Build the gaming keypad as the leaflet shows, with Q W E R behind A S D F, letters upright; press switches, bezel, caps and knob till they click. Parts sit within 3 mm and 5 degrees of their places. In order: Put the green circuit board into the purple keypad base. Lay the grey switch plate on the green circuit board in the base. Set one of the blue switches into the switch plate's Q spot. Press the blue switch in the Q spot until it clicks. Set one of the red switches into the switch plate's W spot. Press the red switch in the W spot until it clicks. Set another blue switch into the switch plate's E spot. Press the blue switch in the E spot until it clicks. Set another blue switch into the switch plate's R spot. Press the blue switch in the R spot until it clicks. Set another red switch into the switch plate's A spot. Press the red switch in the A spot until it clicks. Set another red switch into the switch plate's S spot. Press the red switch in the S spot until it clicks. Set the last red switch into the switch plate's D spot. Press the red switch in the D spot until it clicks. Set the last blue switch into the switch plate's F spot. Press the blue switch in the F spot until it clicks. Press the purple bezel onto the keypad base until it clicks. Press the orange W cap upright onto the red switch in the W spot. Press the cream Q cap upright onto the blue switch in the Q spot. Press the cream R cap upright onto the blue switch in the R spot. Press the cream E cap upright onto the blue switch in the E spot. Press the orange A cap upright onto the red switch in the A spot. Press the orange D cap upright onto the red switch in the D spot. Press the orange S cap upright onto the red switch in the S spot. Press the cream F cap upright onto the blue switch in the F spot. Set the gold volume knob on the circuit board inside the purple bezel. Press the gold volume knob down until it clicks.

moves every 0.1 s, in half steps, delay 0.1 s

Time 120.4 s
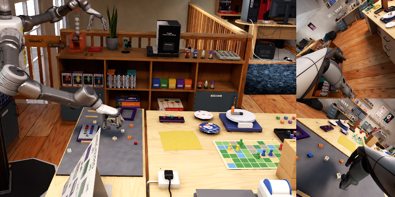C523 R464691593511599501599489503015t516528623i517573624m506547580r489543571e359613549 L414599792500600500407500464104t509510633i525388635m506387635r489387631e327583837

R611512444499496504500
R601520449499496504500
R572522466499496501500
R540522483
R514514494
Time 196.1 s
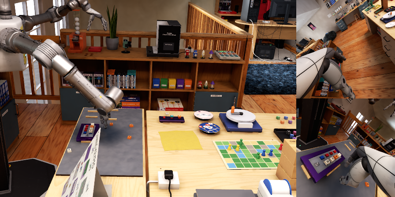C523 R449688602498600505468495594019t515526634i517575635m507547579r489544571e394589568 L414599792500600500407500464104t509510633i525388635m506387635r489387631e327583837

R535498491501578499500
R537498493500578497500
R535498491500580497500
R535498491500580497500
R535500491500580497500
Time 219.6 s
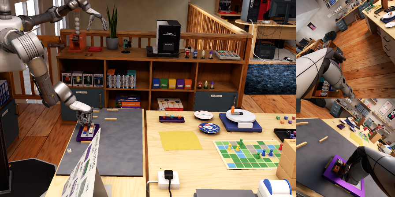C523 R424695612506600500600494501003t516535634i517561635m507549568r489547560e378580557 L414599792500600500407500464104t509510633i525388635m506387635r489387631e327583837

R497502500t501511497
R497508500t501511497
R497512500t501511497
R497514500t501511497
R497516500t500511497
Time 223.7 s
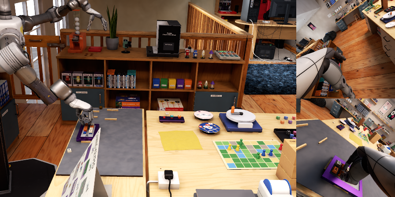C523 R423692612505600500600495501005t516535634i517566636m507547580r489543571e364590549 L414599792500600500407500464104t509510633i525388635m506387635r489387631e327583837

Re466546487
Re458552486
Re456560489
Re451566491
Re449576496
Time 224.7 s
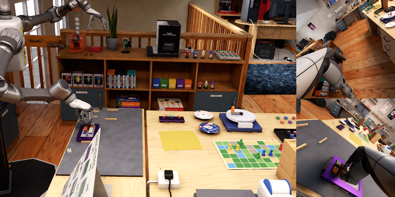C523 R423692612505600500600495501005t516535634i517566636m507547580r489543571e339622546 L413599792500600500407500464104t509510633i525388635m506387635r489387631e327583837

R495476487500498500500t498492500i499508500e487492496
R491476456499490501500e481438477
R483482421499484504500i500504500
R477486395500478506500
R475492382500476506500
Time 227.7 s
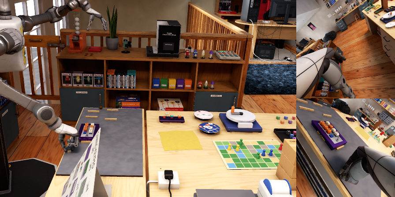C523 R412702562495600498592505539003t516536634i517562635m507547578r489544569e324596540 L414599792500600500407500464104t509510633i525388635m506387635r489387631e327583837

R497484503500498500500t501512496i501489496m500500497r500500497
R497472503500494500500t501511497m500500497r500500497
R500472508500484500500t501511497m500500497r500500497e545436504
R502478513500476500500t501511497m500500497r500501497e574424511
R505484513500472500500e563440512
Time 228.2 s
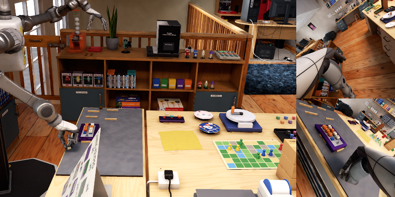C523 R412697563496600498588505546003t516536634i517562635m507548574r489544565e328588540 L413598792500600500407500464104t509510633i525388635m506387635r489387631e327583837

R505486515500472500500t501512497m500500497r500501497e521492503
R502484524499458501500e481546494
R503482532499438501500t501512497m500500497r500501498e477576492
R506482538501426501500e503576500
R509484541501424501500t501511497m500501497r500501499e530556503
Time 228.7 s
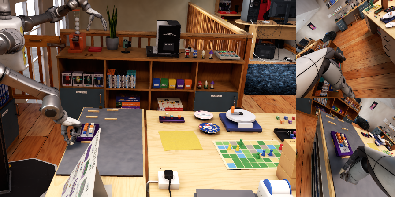C523 R414694568497600495562505578003t516536634i517562635m507548570r489545561e331589540 L413598792500600500407500464104t509510633i525388635m506387635r489387631e327583837

R512488541501424501500e550546508
R510490539500424503500t501512496r500501499e558536510
R507490537499424501500e564526513
R506492535499424501500e567524516
R507494537499424501500e567526518
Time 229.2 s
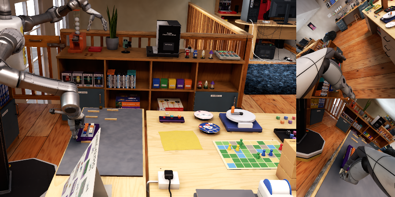C523 R417692578501600494498506600003t516536634i517562635m507549568r489547560e342600542 L414599792500600500407500464104t509510633i525388635m506387635r489387631e327583837

R507494537499424501500t501511497
R509494535499426501500
R509496535499426501500
R507498537500426500500
R507498537499424499500e562526530
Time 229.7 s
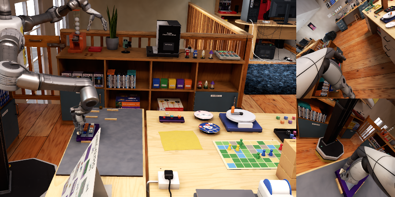C523 R419691588504600496434505575003t516536634i517562635m507549568r489547560e359608548 L414599792500600500407500464104t509510633i525388635m506387635r489387631e327583837

R509498535499424499500e561522531
R510498536497426500500
R507500537497430500500
R506502532499436499500e547514529
R504504522499452499500e539498522
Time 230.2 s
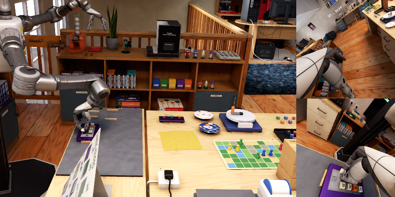C523 R422691597506600500402506517003t516536634i517562635m507549568r489547560e372615555 L414599792500600500407500464104t509510633i525388635m506387635r489387631e327583837

R502506513499472499500e529494516
R499506507500488500500
hold
R497500500
hold
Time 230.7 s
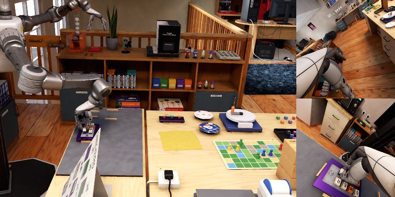C523 R423693600506600501400506498003t516536634i517562635m507549568r489547560e378614558 L414599792500600500407500464104t509510633i525388635m506387635r489387631e327583837

hold
hold
R497500500500502497500
R497502500
R497502500
R497504500
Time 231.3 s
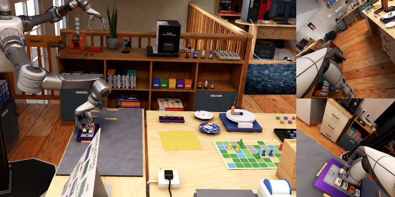C523 R423694600507600501400507499003t516536634i517562635m507549568r489547560e377614558 L413599792500600500407500464104t509510633i525388635m506387635r489387631e327583837

R499504501
R499504501
R497504500
R497502500
hold
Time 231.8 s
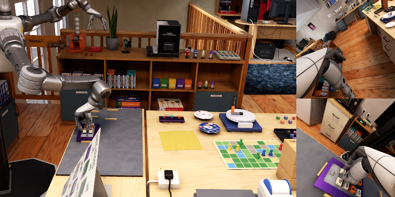C523 R423695600507600501400507499003t516536634i517562635m507549568r489547560e377615558 L414599792500600500407500464104t509510633i525388635m506387635r489387631e327583837

hold
R497504500
R497510500
R497514500
R497516500
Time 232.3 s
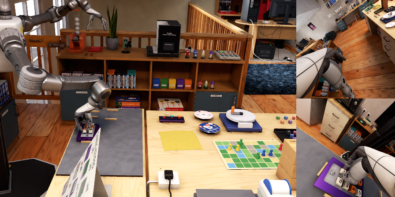C523 R423696600508600501400508499003t516536634i517562635m507549568r489547560e377616558 L413598792500600500407500464104t509510633i525388635m506387635r489387631e327583837

R497518500
R500518500
R499518499
hold
R499510499
R499502499
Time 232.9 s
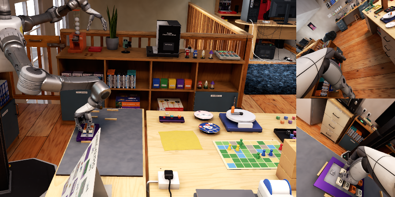C523 R423696600508600500400508499003t516536634i517562635m507549568r489547560e377616558 L413599792500600500407500464104t509510633i525388635m506387635r489387631e327583837

R499498499
R497494500
R497494500
hold
hold
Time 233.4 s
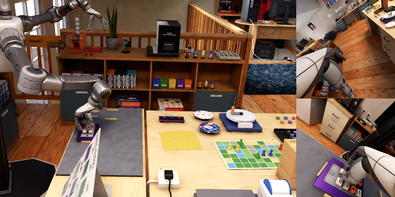C523 R423695600507600501400507499003t516536634i517562635m507549568r489547560e377616558 L414599792500600500407500464104t509510633i525388635m506387635r489387631e327583837

hold
Rt501511497i502488497
R497496500t500506498i501494498
R497492500t500501500i500500499
R497488500t500499500i500501500
R497484500i500501500
R496486502i500501500
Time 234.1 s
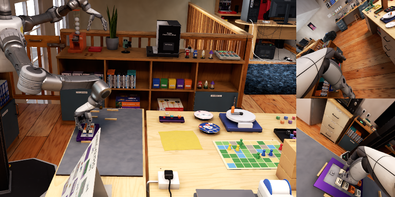C523 R423694600507600501400507499004t516536634i517562635m507549568r489547560e377615558 L414598792500600500407500464104t509510633i525388635m506387635r489387631e327583837

Ri500502500m500500502r500498504
R499496501m500499508r500497507
Ri499502500m500499505r500498508
Rm500499507r500499506
R497492503t499497500i499504500m500499506r500500504
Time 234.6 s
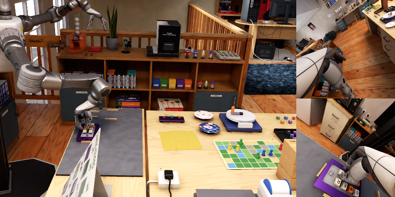C523 R423693600507600501400507499005t516535634i517565635m507548574r489544566e377614558 L414599792500600500407500464104t509510633i525388635m506387635r489387631e327583837

R497480506500502500500t499494500i499508500r500500503
R500472524500512503500t499491500i500510500r500500502
R505472554500526503500i500507500
R511478583500540503500m500500501
R513484599502548504500
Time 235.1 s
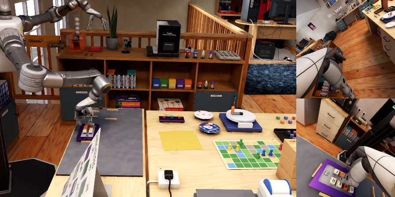C523 R424688605506600500401506509018t515527634i517575635m507547580r489544571e379613559 L413598792500600500407500464104t509510633i525388635m506387635r489387631e327583837

R513488604502552504500
R514492606502554504500
R511494606504554504500
R511496606504554504500
R513498604506554503500
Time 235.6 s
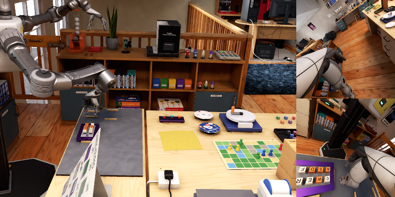C523 R427686629502600498413503549019t514526634i517576635m507547580r489544571e386622567 L414599792500600500407500464104t509510633i525388635m506387635r489387631e327583837

R513502604506554503500
R511502606506552503500
R511504606506552500500
R513508604506554500500
R513510604506554500500
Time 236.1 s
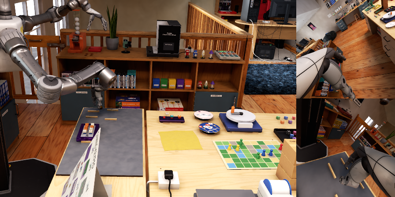C523 R431686660498600501450498586019t514526634i517576635m507547580r489544571e390633575 L414599792500600500407500464104t509510633i525388635m506387635r489387631e327583837

R511514603507552498500
R510520599507550498500
R508524580507542498500
R505526554506528497500
R501522525503514497500
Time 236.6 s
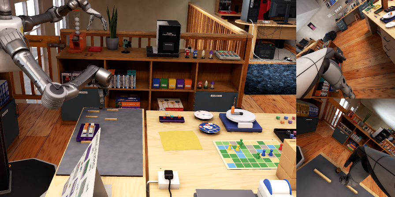C523 R435691686498600505492494600019t514526634i517576635m507547580r489544571e391646586 L413599792500600500407500464104t509510633i525388635m506387635r489387631e327583837

hold
hold
hold
hold
R487518499501500499500t501504500i500497500
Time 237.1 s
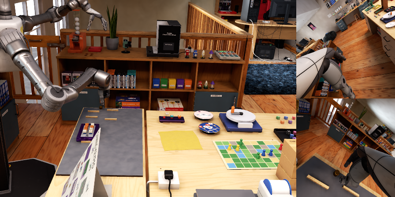C523 R435694689499600507499493600019t514526634i517576635m507547580r489544571e390649589 L413599792500600500407500464104t509510633i525388635m506387635r489387631e327583837

R477536498t501506500i500496500
R480538498i500496500
R490526499t501504500i500496500
R499514499t501504500i500496500
Ri500496500
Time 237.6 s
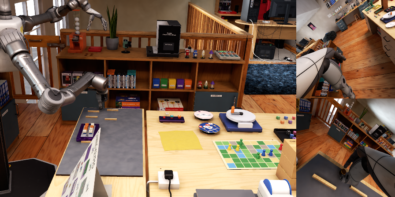C523 R432701689500600507498493600011t515531634i517571635m507547580r489544571e386652588 L413599792500600500407500464104t509510633i525388635m506387635r489387631e327583837

Rt501504500i500495500
Rt501504500i500495500
Rt500501500i500499500
Rt501511496i502488496m500500498r500500498
Rt502522492i504478491m500500496r500500497
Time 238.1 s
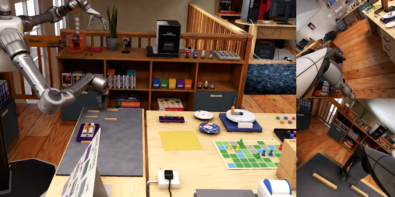C523 R433702689500600507498493600006t516535635i516568636m507547580r489544571e386653588 L413599792500600500407500464104t509510633i525388635m506387635r489387631e327583837

Rt503530487i505471486r500500497
R497496500t503529488i505472487m500500496r500500497
R497484497t503529488m500500497r500500497
R498468490500504500500t503529488m500500497r500500497
R497458465500516500500t503529488m500500497r500500497
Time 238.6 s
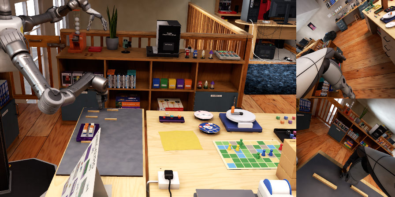C523 R432701689500600507498493600004t516536634i518565635m507547576r489544567e386652588 L413599792500600500407500464104t509510633i525388635m506387635r489387631e327583837

R494458435500530500500t503530487i505473488m500500497r500501497
R492466411500540500500t503530487m500500497r500501497
R492476400500546500500t503530488m500500497r500501497
R493482396500548500500t503529488m500500497r500501498
R493486396499548501500t503529488m500501498r500501498e415490441
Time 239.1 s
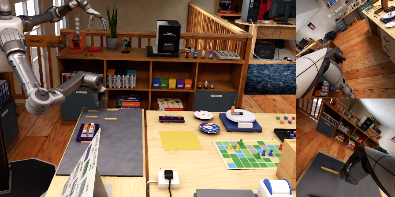C523 R432691671502600507526493596004t516536634i517565635m507547571r489545562e374647572 L413598792500600500407500464104t509510633i525388635m506387635r489387631e327583837

R493490396499548501500t503529488m500501498r500502499
R493492396497548500500t503529488m500501499
R493494396499548499500t503529488
R493496396499548499500t503529488
R493498396499548501500t503529488
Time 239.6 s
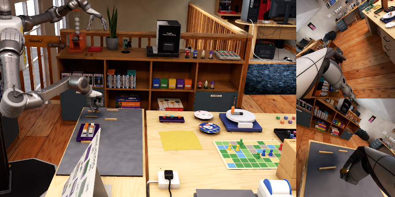C523 R431688647504600506561493579004t516536634i517565635m507548568r489547560e351644559 L413599792500600500407500464104t509510633i525388635m506387635r489387631e327583837

R493498396499550501500t503529488e420512492
R493500393497550500500t503529488e422518499
R493502393497550500500t503529488
R493504396497548500500t503529488
R493506396497548500500t503529488
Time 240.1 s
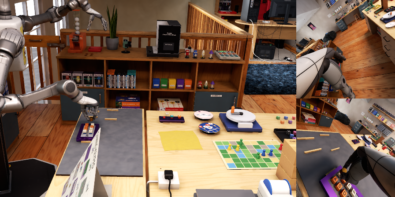C523 R429688616505600504591493540004t516536634i517565635m507548568r489547560e329646556 L413599792500600500407500464104t509510633i525388635m506387635r489387631e327583837

R493510404499546501500t503529488
R494512415499540501500t503529488
R496516442497526500500t503529488
R496518469497514500500t503529488
R497512489t503529488
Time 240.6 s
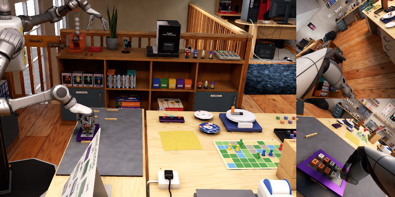C523 R428691593506600502600494506004t516536634i517565635m507548568r489547560e318650559 L413599792500600500407500464104t509510633i525388635m506387635r489387631e327583837

R497502497499502499500t503529488
Rt504529488
Rt504529488
Rt504529488
R497498503t504529488
R496498504t504529488
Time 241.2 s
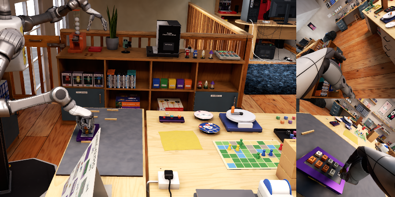C523 R428692592506600501600494503004t516536634i517565635m507548568r489547560e317651560 L413599792500600500407500464104t509510633i525388635m506387635r489387631e327583837

R496500504t504529488
R496500502t504529488
R497500500501500501500t504529488
R497502500t504529488
R497504500500500500500t504529488
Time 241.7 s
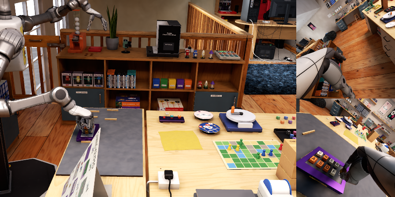C523 R427693592506600501600494503004t516536634i517565635m507548568r489547560e317651560 L413599792500600500407500464104t509510633i525388635m506387635r489387631e327583837

R499504501t504529488
R499506501t504529488
R497508500t504529488
R497508500t504529488
R497506500t504529488
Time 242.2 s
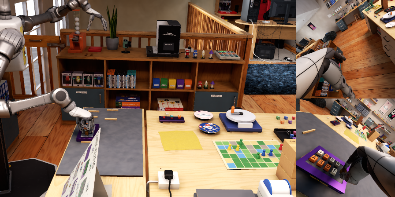C523 R427695592505600501600495503004t516536634i517565635m507548568r489547560e316652561 L413599792500600500407500464104t509510633i525388635m506387635r489387631e327583837

Rt504529488
Rt504529488
Rt504529488
Rt504529488
Rt502523492i503479492
Rt501508498i501493498
Rt500499500i501500500
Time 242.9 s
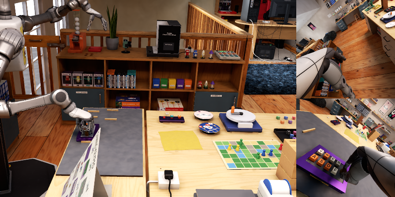C523 R427696592505600501600495503004t516536634i517566635m507548568r489547560e316653561 L413599792500600500407500464104t509510633i525388635m506387635r489387631e327583837

Ri501500500
Rt500499500i500500499
Ri500500499
Rt500498500i500502500
Rt499494499i499505500m500499504r500499503
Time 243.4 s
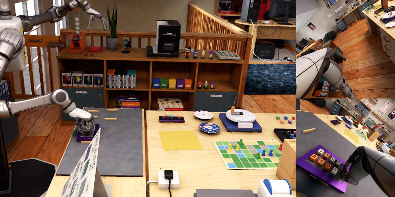C523 R427696592505600501600495503008t516534634i517568635m507548568r489547560e316653561 L413599792500600500407500464104t509510633i525388635m506387635r489387631e327583837

Rt499494500i499506501m500499507r500497506
Rt499496500i499504500m500498508r500497507
Ri499500500m499500507r500498507
R500492500i500499500m499500505
R500484500r500500503
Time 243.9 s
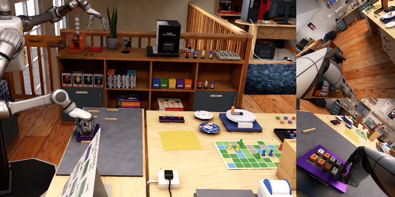C523 R427696592505600501600495503016t515528634i516574635m507546576r489544568e316653561 L413599792500600500407500464104t509510633i525388635m506387635r489387631e327583837

R503476500500500497500m500501502
R507474501498500493500r500500501
R519482503498500487500
R526494505499500483500m500500501
R520504502
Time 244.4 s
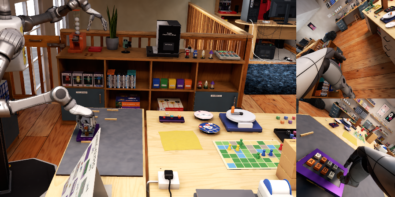C523 R430691592510599500599490503016t515528634i517573635m507547580r489544571e317653561 L413599792500600500407500464104t509510633i525388635m506387635r489387631e327583837

R506512500
R499518499500500497500t500501500
R499524499
Rt500502501
R501520499
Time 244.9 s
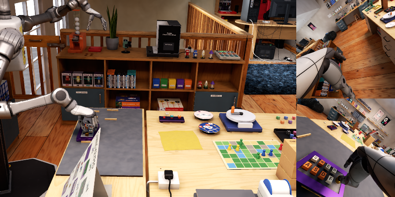C523 R432692593516599500599484503016t515528634i517573635m507547580r489544571e317656563 L413598792500600500407500464104t509510633i525388635m506387635r489387631e327583837

R501508499
R501498499
R501496499
hold
hold
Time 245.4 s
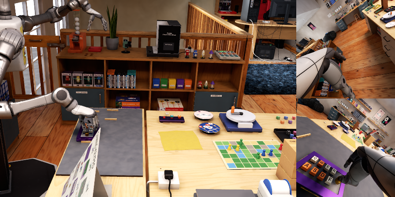C523 R433691593515599500599485503016t515528635i517573635m507547580r489544571e318655563 L414599792500600500407500464104t509510633i525388635m506387635r489387631e327583837

hold
R497482500t500499499
R496468499t499495499i499504500
R481458494500500506500t499492500i500507500
R464458489499500513500t498489500i499510500
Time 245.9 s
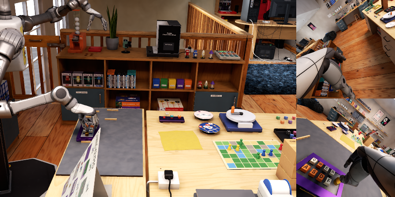C523 R433688593516599500599484503016t515528634i517574636m507547580r489544571e317654562 L413599792500600500407500464104t509510633i525388635m506387635r489387631e327583837

R461472486499500513500t498489500i500511500
R468492487499500510500t498489500i500511500
R481502494t498489500i500511500
R491502498500500503500t498489500i500511500
Rt498489500i500511500
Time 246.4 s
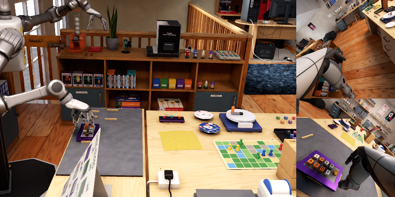C523 R425683590507600500600493503041t512512634i516590636m507547580r489544571e314646556 L413598792500600500407500464104t509510633i525388635m506387635r489387631e327583837

Rt498489500i500511500
Rt498489500i500511500
Rt498489499i500511499
hold
hold
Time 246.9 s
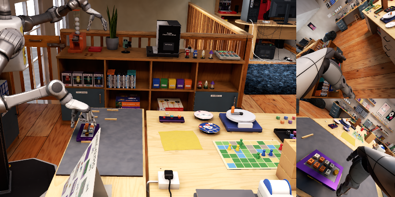C523 R425683590507600500600493503068t509494634i516609635m507547580r489544571e314646556 L413599792500600500407500464104t509510633i525388635m506387635r489387631e327583837

hold
hold
hold
hold
hold
